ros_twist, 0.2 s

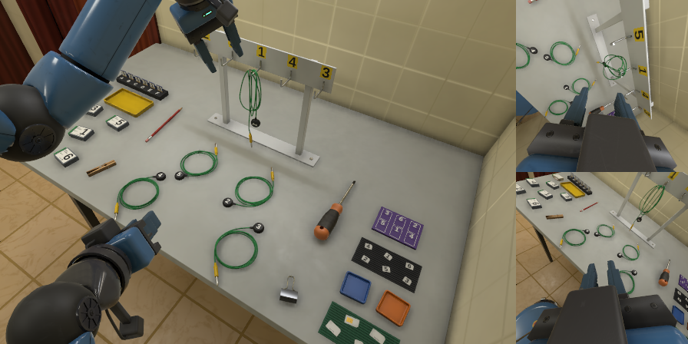R 375 96 974, 67 51 -54, 74 -51 43, 22. L 677 202 1107, 35 -4 -93, 86 -37 34, 50. Camera 269 -224 1424, 52 42 -74, 65 -76 2

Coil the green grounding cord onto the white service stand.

right_twist: {linear: {x: 0.000, y: 0.000, z: 0.000}, angular: {x: 0.00, y: 0.00, z: 0.00}}
right_gripper: {position: 0.022}
left_twist: {linear: {x: -0.029, y: -0.004, z: 0.001}, angular: {x: 0.14, y: -0.06, z: -0.19}}
left_gripper: {position: 0.050}
